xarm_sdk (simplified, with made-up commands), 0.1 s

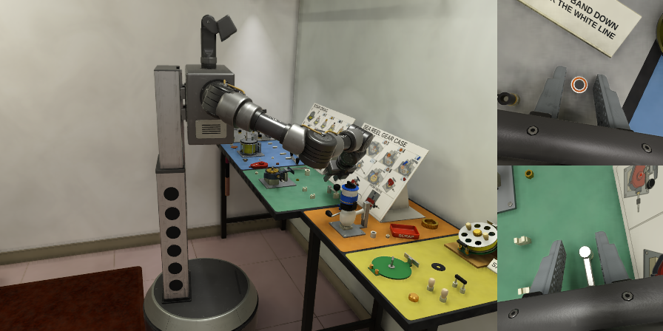R 540 -177 68, -9 66 -74, 99 13 0, 34. L 466 709 16, 58 31 -75, 47 -88 0, 32. Base. Camera -48 -1564 642, 16 93 -34, 99 -16 2
right.set_servo_cartesian([540.3, -177.0, 68.0, -179.7, -42.1, 97.5])
right.set_gripper_position(266)
left.set_servo_cartesian([466.2, 708.8, 16.1, 179.9, -41.0, 28.1])
left.set_gripper_position(246)
base.move(0.0, 0.0, 0.0)

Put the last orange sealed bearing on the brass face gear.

left.set_servo_cartesian([466.3, 707.9, 15.9, 179.9, -41.0, 28.1])
left.set_gripper_position(2)
